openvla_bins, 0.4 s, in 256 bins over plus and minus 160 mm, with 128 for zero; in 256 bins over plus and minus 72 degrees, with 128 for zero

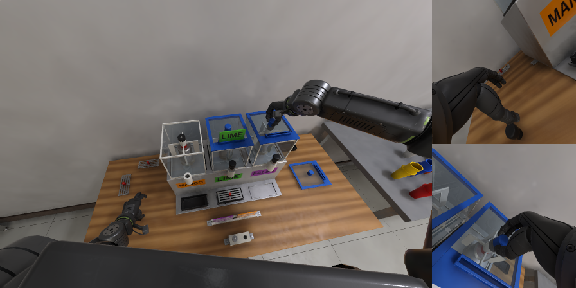R 220 -88 579, 1 60 80, -18 -79 59, 18, tips 12 23 104, 21 53 105, 5 55 105, -9 36 47, -18 35 43. L -326 278 658, -4 41 91, 15 90 -40, 65, tips 13 0 104, 20 -78 105, 5 -78 105, -8 -33 56, -18 -33 50. Base. Head 5 52. Camera 771, 0 -62 -79

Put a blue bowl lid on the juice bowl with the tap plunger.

128 128 128 128 128 128 10 128 128 128 128 128 128 128 128 128 128 128 128 128 128 128 130 112 135 134 131 129 206 128 128 128 128 128 128 128 128 128 128 128 128 128 128 128 128 128 128 128 128
